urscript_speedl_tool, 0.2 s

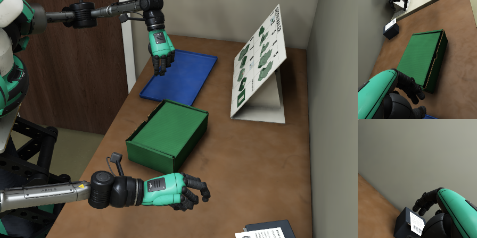R 32 725 578, 61 79 8, 78 -62 10, 45, tips 15 16 124, 24 76 126, 6 76 125, -10 40 66, -21 39 60. L -76 712 1130, -4 99 10, -35 -10 93, 9, tips 15 -35 124, 24 -59 125, 6 -59 126, -10 -40 66, -22 -39 59. Base. Camera 1656, 0 64 77, 100 0 0

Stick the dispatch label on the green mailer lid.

speedl(in_tool([-0.170, 0.044, 0.047, -0.11, 0.02, -0.01]), a=5) # right
rq_move(138) # right
set_thumb([0.000, 0.000, 0.000]) # right
set_index([0.000, 0.000, 0.000]) # right
set_middle([0.000, 0.000, 0.000]) # right
set_ring([0.000, 0.000, 0.000]) # right
set_little([0.000, 0.000, 0.000]) # right
speedl(in_tool([0.000, 0.000, 0.000, 0.00, 0.00, 0.00]), a=5) # left
rq_move(230) # left
set_thumb([0.000, 0.000, 0.000]) # left
set_index([0.000, 0.000, 0.000]) # left
set_middle([0.000, 0.000, 0.000]) # left
set_ring([0.000, 0.000, 0.000]) # left
set_little([0.000, 0.000, 0.000]) # left
set_base([0.000, 0.000, 0.00])
